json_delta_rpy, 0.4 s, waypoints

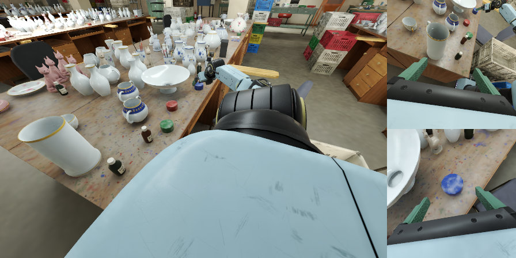R 316 -843 857, 51 -48 -71, -69 -73 0, 110. L 475 47 1095, 3 -76 -65, -98 -14 11, 110. Camera 52 -74 1265, 27 -63 -73, -92 -39 0

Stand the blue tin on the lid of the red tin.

{"right": {"position": {"x": 15.9, "y": -18.7, "z": 13.8}, "rotation": {"roll": -2.3, "pitch": -2.5, "yaw": -1.4}}, "left": {"position": {"x": 0.3, "y": -0.1, "z": -0.2}}}
